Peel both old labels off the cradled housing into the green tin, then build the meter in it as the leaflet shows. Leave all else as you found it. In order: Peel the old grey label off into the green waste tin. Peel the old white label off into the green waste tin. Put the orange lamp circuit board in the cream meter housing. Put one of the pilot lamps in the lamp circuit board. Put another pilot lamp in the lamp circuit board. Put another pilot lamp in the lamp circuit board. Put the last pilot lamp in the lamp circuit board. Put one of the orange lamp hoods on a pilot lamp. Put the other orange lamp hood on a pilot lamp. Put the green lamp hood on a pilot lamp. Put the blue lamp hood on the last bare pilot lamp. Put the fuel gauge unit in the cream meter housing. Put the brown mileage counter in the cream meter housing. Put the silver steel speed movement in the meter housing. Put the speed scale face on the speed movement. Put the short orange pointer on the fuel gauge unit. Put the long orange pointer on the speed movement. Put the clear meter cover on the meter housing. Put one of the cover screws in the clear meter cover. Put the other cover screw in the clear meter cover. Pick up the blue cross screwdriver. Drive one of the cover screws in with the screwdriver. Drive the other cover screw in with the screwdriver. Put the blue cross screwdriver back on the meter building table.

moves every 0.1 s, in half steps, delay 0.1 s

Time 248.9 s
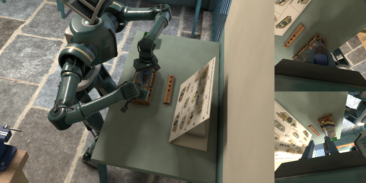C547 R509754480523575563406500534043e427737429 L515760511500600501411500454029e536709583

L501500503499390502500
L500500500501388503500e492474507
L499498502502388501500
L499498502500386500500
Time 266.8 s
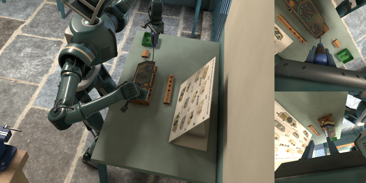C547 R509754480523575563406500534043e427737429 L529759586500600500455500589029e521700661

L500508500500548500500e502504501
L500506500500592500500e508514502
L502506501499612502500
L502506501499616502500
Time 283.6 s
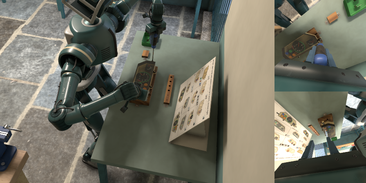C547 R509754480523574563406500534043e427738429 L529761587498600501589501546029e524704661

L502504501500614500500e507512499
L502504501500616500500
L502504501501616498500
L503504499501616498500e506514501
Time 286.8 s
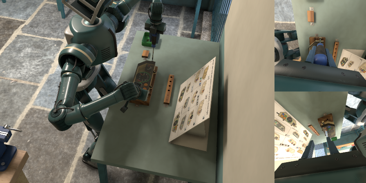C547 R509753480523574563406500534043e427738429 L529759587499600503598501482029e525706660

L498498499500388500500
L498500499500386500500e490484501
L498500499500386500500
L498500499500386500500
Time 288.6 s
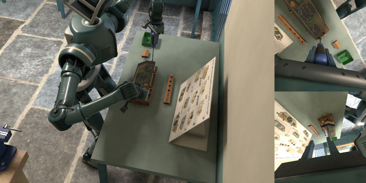C547 R509753480523574563406500534043e427738429 L529760586498600498453501588029e519698661

L500512500500508500500e512518502
L499508502500548500500
L499506502500592500500
L501506503500610500500
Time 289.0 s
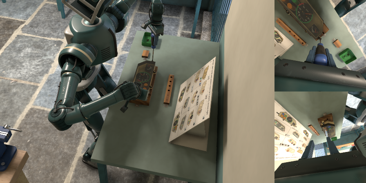C547 R509753480523574563406500534043e427738429 L529761586498600499468501595029e521700661

L501506503500614500500e510516499
L501506503500616500500
L502506501501616498500e510510494
L502506501501618498500
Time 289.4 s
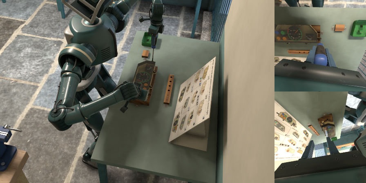C547 R509753480523574563406500534043e427738429 L529761587498600500559501581029e524705661

L502506501501616498500
L502506501500614500500e508512498
L502506501500616500500
L502506501501618498500
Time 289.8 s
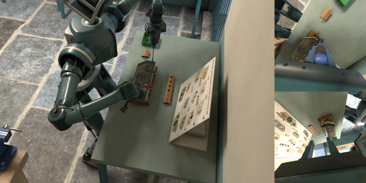C547 R509753480523574563406500534043e427738429 L529761587499600502600501507029e526707660

L503506499501618498500e505510498
L503506499501616498500
L503506499501616498500
L503506499500616500500e505514503
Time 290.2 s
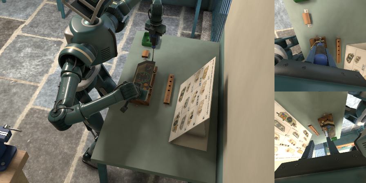C547 R509753480523574563406500534043e427738429 L529761586501600502577501436029e527709660

L503506499500616500500
L500506500499616497500
L500506500499618497500e501516507
L501506498500618500500
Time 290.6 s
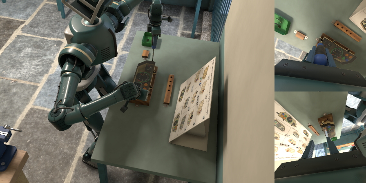C547 R509753480523574563406500534043e427738429 L529761586502600500489501401029e528713661

L501506498500616500500
L500506500498614499500e498510504
L500506500498608499500
L500506500498568499500
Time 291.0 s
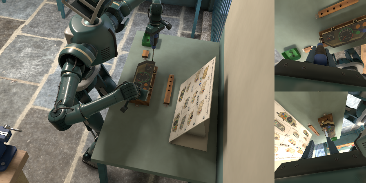C547 R509753480523574563406500534043e427738429 L529761586502600498417500444029e528716662

L501504498500526500500
hold
hold
L500496500498494499500
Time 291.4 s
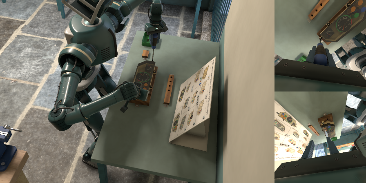C547 R509753480523574563406500534043e427738429 L529761586501600498407500463029e528716661

L500490500498480499500
L500490500500444500500
L502494501500406500500e496484498
L502498501500390500500
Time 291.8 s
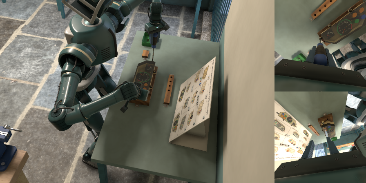C547 R509753480523574563406500534043e427738429 L529760586502600499423501436029e528714661

L500500500500388500500
L500500500499388502500e495484497
L501500503499386502500
L499500502500386500500
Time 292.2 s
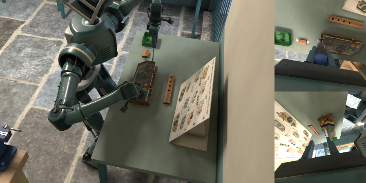C547 R509754480523574563406500534043e427738429 L529760586502600500488501401029e527712661

L499500502500388500500e496486498
L499498502500388500500
L499500502500386500500e494484499
L500500500500386500500
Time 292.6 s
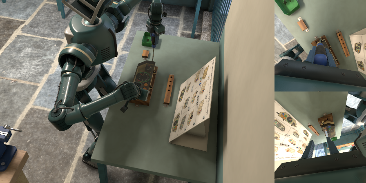C547 R509753480523574563406500534043e427738429 L529760587501600502575501434029e526708660

L498500499500386500500
L497500501500388500500e491486504
L497500501500386500500
L498498499500386500500
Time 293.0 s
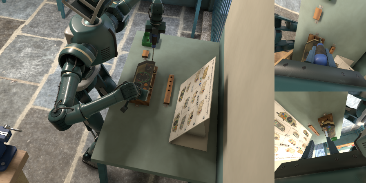C547 R509753480523574563406500534043e427738429 L529760587499600503600501504029e525706660

L500498500500388500500e489486503
L500500500500386500500
L499500497500386500500
L499500497500386500500e487480502
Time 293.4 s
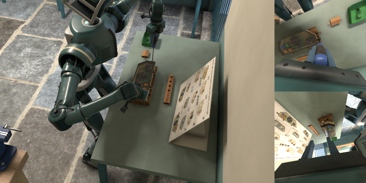C547 R509753480523574563406500534043e427738429 L529760587498600501553500585029e523703661

L499500497500386500500
L498498499500388500500
L500498500500396500500
L501500498500434500500
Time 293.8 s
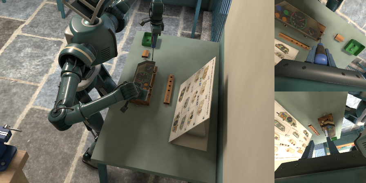C547 R509753480523574563406500534043e427738429 L528760586498600499470501596029e520699661

hold
hold
L499500502500500500500
hold
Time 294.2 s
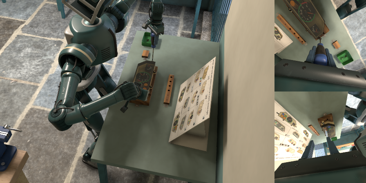C547 R509753480523574563406500534043e427738429 L529760586498600498453501588029e520699661

L500500500
L500502500
L502506501e498496499
L502510501
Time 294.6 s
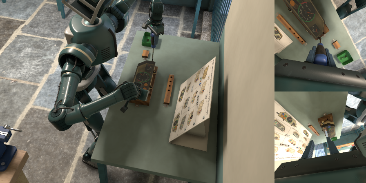C547 R509753480523574563406500534043e427738429 L529760586498600498452501588029e520699661

L500510500500508500500
L500508500500546500500
L499506502500586500500
L501506503500604500500e510514499
